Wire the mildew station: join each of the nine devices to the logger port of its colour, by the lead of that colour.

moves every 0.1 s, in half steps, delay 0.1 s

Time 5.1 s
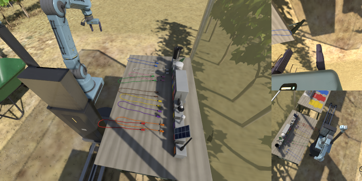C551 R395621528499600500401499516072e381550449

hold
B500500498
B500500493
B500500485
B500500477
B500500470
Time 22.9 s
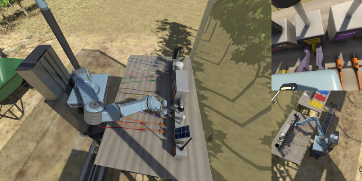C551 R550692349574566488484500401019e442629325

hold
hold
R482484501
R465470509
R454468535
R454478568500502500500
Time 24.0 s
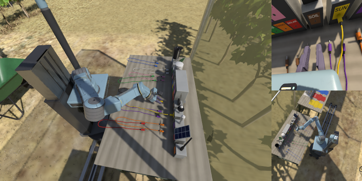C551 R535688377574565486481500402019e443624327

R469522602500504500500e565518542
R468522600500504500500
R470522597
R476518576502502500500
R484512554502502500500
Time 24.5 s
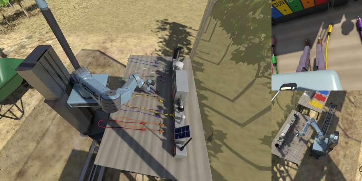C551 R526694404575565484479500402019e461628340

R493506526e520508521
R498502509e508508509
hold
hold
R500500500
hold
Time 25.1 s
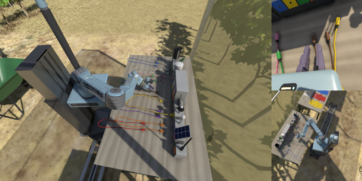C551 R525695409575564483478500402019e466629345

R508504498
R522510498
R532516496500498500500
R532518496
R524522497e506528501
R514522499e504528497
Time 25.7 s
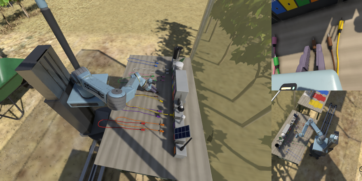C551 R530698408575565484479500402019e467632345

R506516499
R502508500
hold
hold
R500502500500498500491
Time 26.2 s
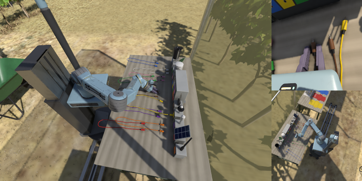C551 R532702408575564484479500402019e468636345

R500502500500498500491
R500502500500500500482
hold
hold
hold
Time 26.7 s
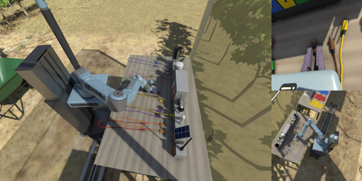C551 R532701408575564485480500402010e468636345

hold
hold
R498486498
R497470494
R505462473
R516470448498498500500e463478466
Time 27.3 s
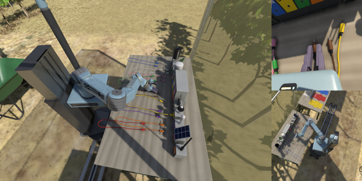C551 R532697407575564485480500402010e467633345

R527482428e455494456
R533488416500498500500e450498453
R532492414500496500500e451500456
R532494412e454500462
R531494417500498500500e462500471
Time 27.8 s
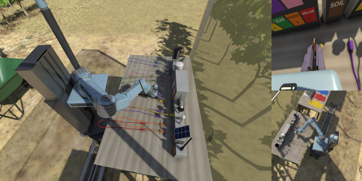C551 R540693386575564486482500402010e455630334

R530492421500498500500
R523494439500498498500
R516498458
R509500482
R503498493
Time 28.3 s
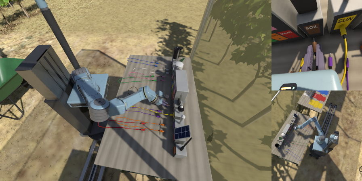C551 R546692369576564487483500401010e448629329

hold
hold
R510500500500500502500
R520500498501500504500
R522500498
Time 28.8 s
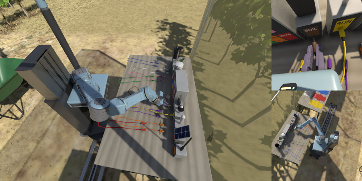C551 R548692369575564487483500401010e448629329

R518500497
R520500496e509508504
R522500498
R524500495
R526500495
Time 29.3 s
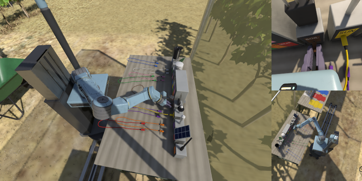C551 R553692368575565487483500401010e451629331

R524500495
R516500497
R508500498
R502500500
R498500500
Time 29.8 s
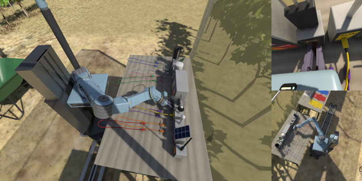C551 R554692368574566487483500401010e452628332

R496500501
hold
hold
R496498501500500500510
R496498501500500500509
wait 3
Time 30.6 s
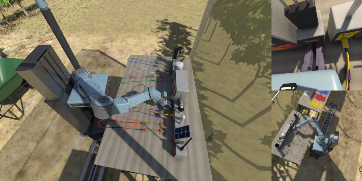C551 R554692368575565487483500401010e452629332

hold
hold
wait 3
R484488501
R467476506500502500500
R451474520500510500500e483476495
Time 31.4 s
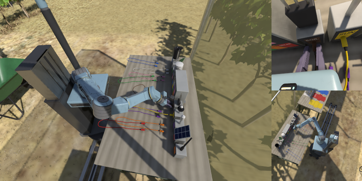C551 R552691368575565487483500401019e451627331

R446486537500520500500
R447502551502528500500
R449512561500534500500
R456520557500534500500
R459520553500534498500e557492552
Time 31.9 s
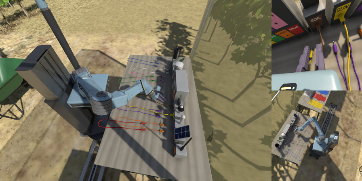C551 R538689378571565473464500407019e454622335

R470524536500524498500
R479528528500512500500
R489520514500506502500
R497506505
hold
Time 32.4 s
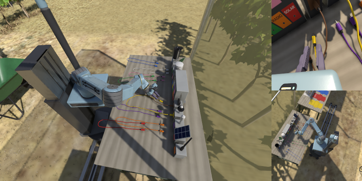C551 R531694388565564460448500415019e464622345

hold
R513508493
R526518487500502500500
R532524486
R526522489500502498500e508530498
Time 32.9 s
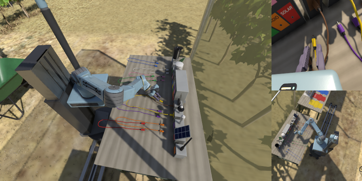C551 R534697386565565459447500415019e465624345

R517522491e506530497
R509522496500500500500e506522501
R504512499e502512498
R500504500e500504498
hold
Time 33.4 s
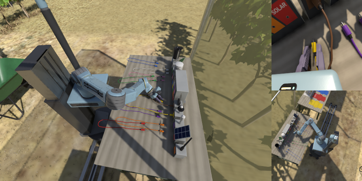C551 R538702385565564459446500416019e466630345

R500502500500500500481
hold
hold
hold
hold
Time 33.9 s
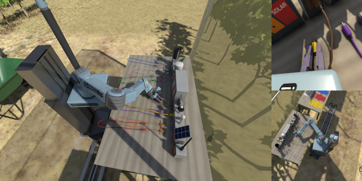C551 R538702385565564459446500416011e466630345

hold
hold
hold
R496484501
R497466507500498500500
R513464534500488500500e504480511
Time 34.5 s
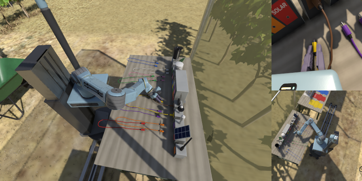C551 R537700385565564459446500416010e466628345

R532474561500476500500e516496521
R544484579500470500500e526508528
R547486587500468500500e528512531
R547490587500468500500e529512533
R544490581500468500500e526514532
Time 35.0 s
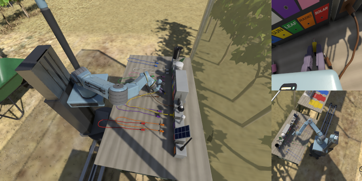C551 R546694401572564473465500406010e471627351

R534490563500476498500e521512526
R522496541500484498500e513508516
R510496522500490500500e505504507
hold
hold
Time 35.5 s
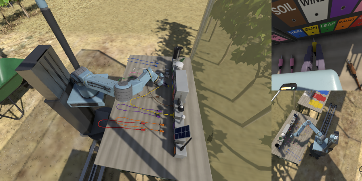C551 R554692416576564488484500401010e476629357

hold
hold
hold
R502502498
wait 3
R510498498500502502500
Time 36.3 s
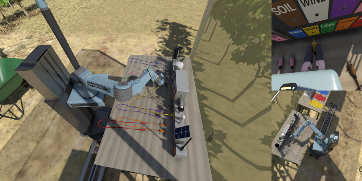C551 R554692416576564488484500401010e475630357

R520496496501504504500
R520498498
R518500499
R518500497
R522500496
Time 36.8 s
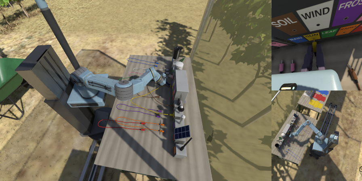C551 R558692415574566487483500401010e477629359

R526498495
R527498495500502498500
R526500495
Re504514501
R507498497
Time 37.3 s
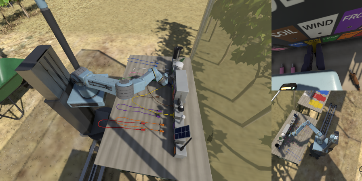C551 R561692415573567487482500402010e478629360

R502498498
R498498498
R494498499
hold
hold
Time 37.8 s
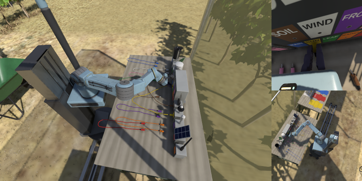C551 R561692415575565487482500402010e477630360

R494498499500500502510
R494498499500500502509
hold
hold
hold
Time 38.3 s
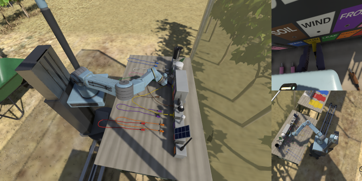C551 R561692415574566487482500402019e477630359

hold
R488488500
R470478504
R450470518500498498500e486470490
R437474534500496500500e489470498
R430492548500494500500e497478505
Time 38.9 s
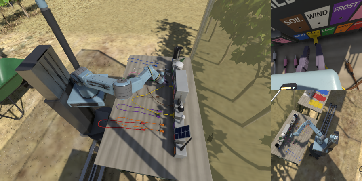C551 R553687417575565488484500401019e475625358

R429514556500490498500e507494515
R430528560500490500500e514504520
R432530560500490500500e519512525
R432530558500490500500e522516530
R435528555500490498500e523516534
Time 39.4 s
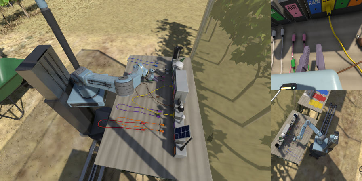C551 R534691433576565494492500400019e477624362

R449522544e520512531
R467516529500496500500
R483506516
hold
R500500500
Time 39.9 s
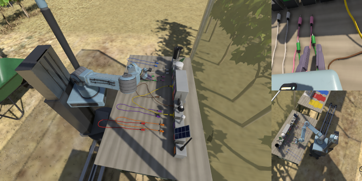C551 R523695441577564498497500400019e482627369

hold
R504502499
R515506501500498500500
R527510503
R531516504500496502500
R529520505
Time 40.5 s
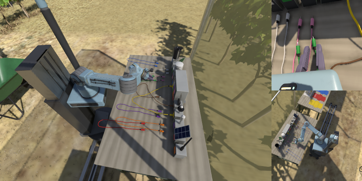C551 R528697441577564498498500400019e482628369

R520522500500498500500
R510518500e504524497
R502510500
R500504500
hold
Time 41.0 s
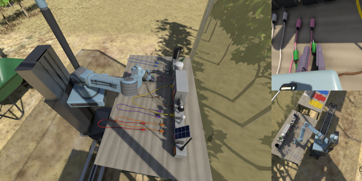C551 R531701442577564500500500400019e483633368

R500504500500500500481
hold
hold
hold
hold
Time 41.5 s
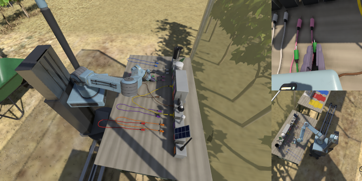C551 R531701442577564500500501400011e483633368

hold
hold
hold
R497486496
R498466490
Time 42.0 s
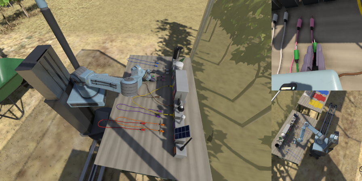C551 R531701442577564500500501400010e483633368

R514456469500504500500e479462477
R533460441500508500500e472472463
R546464424500510500500e466474450
R550466419500510500500e467480453
R550470419500510500500e467484455
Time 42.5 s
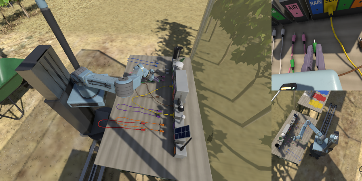C551 R538690429576564495494500400010e477625361

R550476419500510498500e470488461
R548490422498508498500e478502468
R543506429498508500500e485514472
R529522452500506500500
R515530475
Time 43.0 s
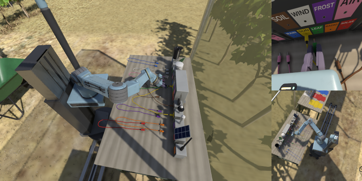C551 R551688408576564489485500401010e470624351

R506522491
hold
hold
hold
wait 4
R508498500500502502500
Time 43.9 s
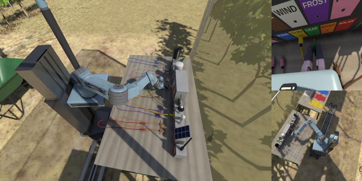C551 R552691406576564488485500401010e470628350

R518498499
R520498496500502502500
R516498497
R514500497
R514502497
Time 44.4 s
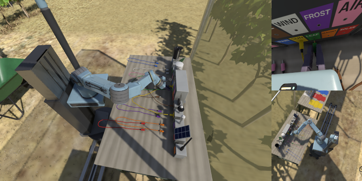C551 R556691406575565487484500401010e471627352

R516500497
R520500496
R526500495e504514501
R526500495
R526500495
